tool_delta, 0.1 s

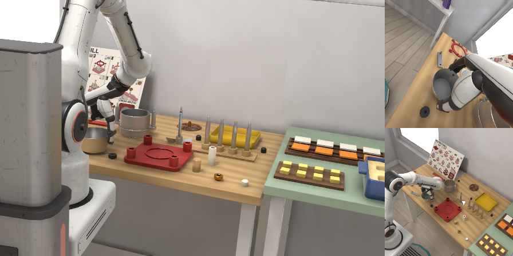R -284 540 1562, 0 100 0, -91 0 41, 107, tips 21 4 177, 34 133 179, 9 130 178, -14 58 83, -30 58 74. Base. Camera 596, 2 30 95, 100 -8 0

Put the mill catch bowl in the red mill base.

R491472473500500500485t501510501i500495501m500493500r499501498l500501498
